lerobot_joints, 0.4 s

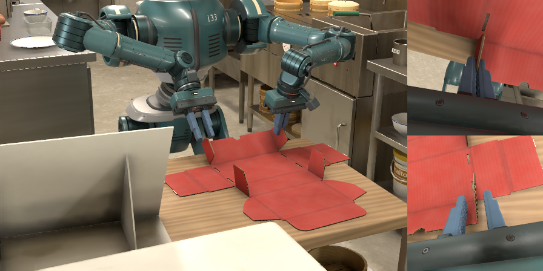R joints 108 33 -116 132 -134 74 -75, 442 -88 83, 68 7 -73, 10 -99 0, 25. L joints 86 33 -85 90 102 -100 66, 440 129 66, -29 -4 -96, 11 -99 1, 2. Torso joints 334. Base. Camera 1891 -652 680, -87 34 -36, 36 93 0
{"right_j1.pos": 108.1, "right_j2.pos": 32.9, "right_j3.pos": -115.5, "right_j4.pos": 132.3, "right_j5.pos": -133.7, "right_j6.pos": 74.3, "right_j7.pos": -75.3, "right_grip.pos": 23, "left_j1.pos": 86.1, "left_j2.pos": 32.6, "left_j3.pos": -85.3, "left_j4.pos": 90.3, "left_j5.pos": 102.2, "left_j6.pos": -99.5, "left_j7.pos": 65.5, "left_grip.pos": 2, "t1.pos": 334.0, "forward.pos": 0.0, "left.pos": 0.0, "turn_left.pos": 0.0}

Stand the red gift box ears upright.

{"right_j1.pos": 105.4, "right_j2.pos": 31.4, "right_j3.pos": -116.7, "right_j4.pos": 128.4, "right_j5.pos": -136.3, "right_j6.pos": 72.5, "right_j7.pos": -75.6, "right_grip.pos": 19, "left_j1.pos": 86.1, "left_j2.pos": 32.4, "left_j3.pos": -85.3, "left_j4.pos": 90.0, "left_j5.pos": 102.3, "left_j6.pos": -99.8, "left_j7.pos": 65.5, "left_grip.pos": 0, "t1.pos": 334.0, "forward.pos": 0.0, "left.pos": -0.1, "turn_left.pos": 0.0}
